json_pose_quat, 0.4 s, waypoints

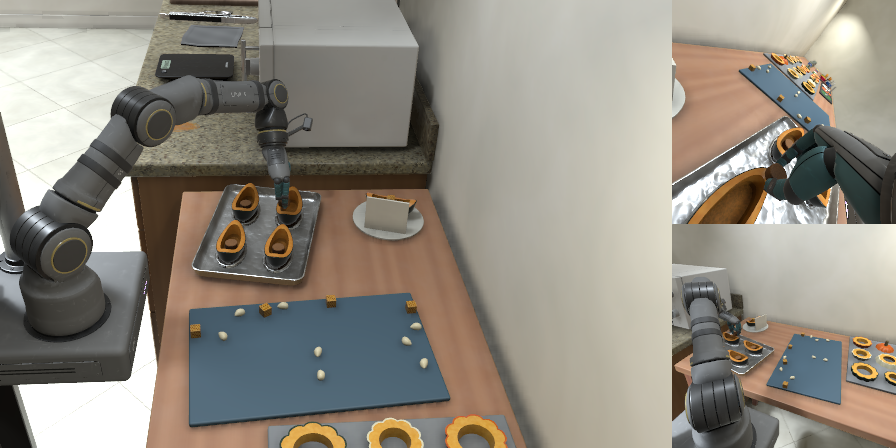R 457 253 938, 9 0 -100, -1 -100 0, 9, tips 13 23 104, 13 52 105, 6 37 56. Base. Camera 412 -975 1746, 10 81 -58, 99 -9 5
{"arm": {"position": [0.457, 0.253, 0.938], "rotation": [0.002, 0.999, -0.004, 0.046], "gripper": 0.009, "thumb": [0.013, 0.023, 0.104], "index": [0.013, 0.052, 0.105], "middle": [0.006, 0.037, 0.056]}, "base": [0.000, 0.000, 0.000]}

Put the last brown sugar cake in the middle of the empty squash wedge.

{"arm": {"position": [0.470, 0.294, 0.904], "rotation": [-0.002, 0.999, 0.004, 0.051], "gripper": 0.000, "thumb": [0.014, 0.029, 0.103], "index": [0.014, 0.046, 0.104], "middle": [0.005, 0.037, 0.056]}}
